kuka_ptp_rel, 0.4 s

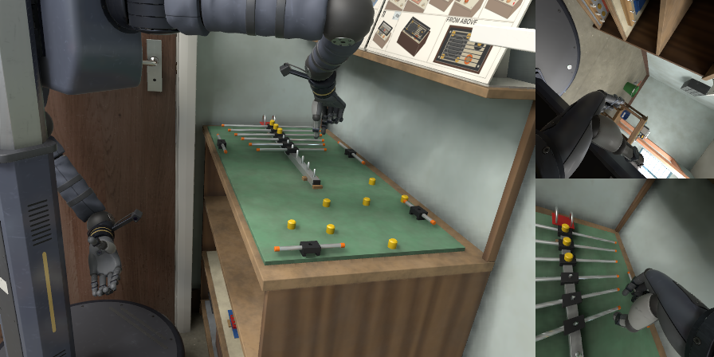R joints 95 64 -118 103 55 -39 52, 566 -324 884, 1 0 -100, 99 12 1, 22, tips 15 21 124, 15 72 126, 6 44 74, -10 40 66, -22 39 60. L joints -6 4 -58 43 104 -70 12, 0 -103 621, -67 -57 48, 5 61 79, 96, tips 15 12 123, 21 -106 124, 4 -106 125, -13 -107 122, -28 -104 102. Torso joints 695. Base. Camera -488 -865 1217, 77 51 -38, 58 -81 9

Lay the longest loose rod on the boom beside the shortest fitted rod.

R: PTP_REL {A1 -1.01, A2 -3.90, A3 1.29, A4 -3.92, A5 -4.58, A6 -8.26, A7 16.77}
R: GRIP(21.0)
